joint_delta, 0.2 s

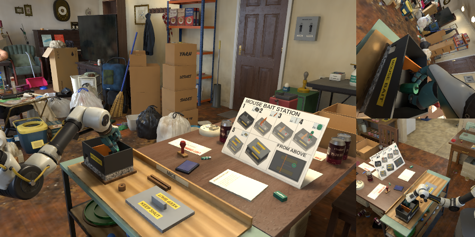R joints 28 8 92 16 -74 -46, 601 -280 105, 26 -31 -91, 78 62 1, 32, tips 14 24 124, 25 71 125, 6 70 125, -10 43 57, -22 41 51. Torso joints 329. Base. Camera -301 -876 600, 89 32 -32, 34 -94 1

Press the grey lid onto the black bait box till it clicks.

R500500500500500500504t501498500i499501500m500502500r500499504l501498506 B500500500
